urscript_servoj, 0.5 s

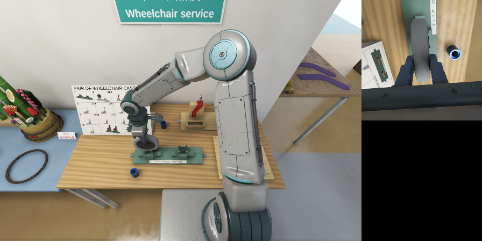R joints -2 41 54 113 -45 50 -9, 397 318 187, 0 0 -100, -100 0 0, 26. Torso joints 601. Base. Head 0 51. Camera 0 150 799, 63 0 -78, 0 -100 0
servoj([-0.0382, 0.7181, 0.9496, 1.9690, -0.7780, 0.8691, -0.1541])
rq_move(195)
set_torso([0.601])
set_base([0.000, 0.000, 0.0000])
set_head([0.0003, 0.8902])

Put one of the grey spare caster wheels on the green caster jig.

servoj([-0.0983, 0.8106, 0.8620, 1.9853, -0.8998, 0.7817, -0.0662])
rq_move(219)
set_base([0.000, 0.000, 0.0004])
